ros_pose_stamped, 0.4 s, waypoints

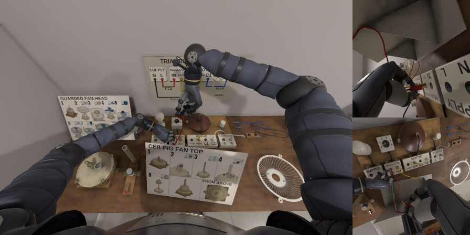R 458 -13 344, -57 53 -63, 26 -61 -75, 0, tips 18 37 124, 18 58 127, 7 45 63, -10 43 56, -22 42 51. L 496 19 100, 36 -70 -62, 86 51 -7, 1, tips 15 -35 124, 16 -57 126, 7 -45 63, -10 -43 56, -22 -42 51. Base. Head 0 50. Camera 127 0 714, 64 0 -77, 0 -100 0
right_pose: {position: {x: 0.4580, y: -0.0132, z: 0.3441}, orientation: {x: -0.870, y: -0.242, z: 0.225, w: 0.367}}
right_gripper: {position: 0.0000}
right_thumb: {thumb_x: 0.0183, thumb_y: 0.0369, thumb_z: 0.1245}
right_index: {index_x: 0.0180, index_y: 0.0585, index_z: 0.1269}
right_middle: {middle_x: 0.0066, middle_y: 0.0451, middle_z: 0.0630}
right_ring: {ring_x: -0.0105, ring_y: 0.0432, ring_z: 0.0555}
right_little: {little_x: -0.0221, little_y: 0.0416, little_z: 0.0505}
left_pose: {position: {x: 0.4962, y: 0.0191, z: 0.0999}, orientation: {x: 0.434, y: 0.788, z: -0.244, w: 0.362}}
left_gripper: {position: 0.0013}
left_thumb: {thumb_x: 0.0149, thumb_y: -0.0349, thumb_z: 0.1238}
left_index: {index_x: 0.0159, index_y: -0.0574, index_z: 0.1257}
left_middle: {middle_x: 0.0068, middle_y: -0.0451, middle_z: 0.0631}
left_ring: {ring_x: -0.0102, ring_y: -0.0428, ring_z: 0.0561}
left_little: {little_x: -0.0218, little_y: -0.0418, little_z: 0.0508}
base: {forward: 0.0000, left: 0.0000, turn_left: 0.000}
head: {pan: 0.001, tilt: 0.871}

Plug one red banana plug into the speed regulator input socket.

right_pose: {position: {x: 0.4580, y: -0.0135, z: 0.3440}, orientation: {x: -0.869, y: -0.242, z: 0.225, w: 0.367}}
right_thumb: {thumb_x: 0.0198, thumb_y: 0.0549, thumb_z: 0.1175}
right_index: {index_x: 0.0188, index_y: 0.0385, index_z: 0.1192}
right_middle: {middle_x: 0.0067, middle_y: 0.0443, middle_z: 0.0629}
right_ring: {ring_x: -0.0103, ring_y: 0.0427, ring_z: 0.0557}
right_little: {little_x: -0.0217, little_y: 0.0416, little_z: 0.0505}
left_pose: {position: {x: 0.4974, y: 0.0179, z: 0.0887}, orientation: {x: 0.434, y: 0.788, z: -0.243, w: 0.362}}
left_gripper: {position: 0.0000}
left_thumb: {thumb_x: 0.0163, thumb_y: -0.0516, thumb_z: 0.1180}
left_index: {index_x: 0.0190, index_y: -0.0393, index_z: 0.1186}
left_middle: {middle_x: 0.0067, middle_y: -0.0451, middle_z: 0.0630}
left_ring: {ring_x: -0.0103, ring_y: -0.0431, ring_z: 0.0560}
left_little: {little_x: -0.0214, little_y: -0.0418, little_z: 0.0507}
head: {pan: 0.001, tilt: 0.870}
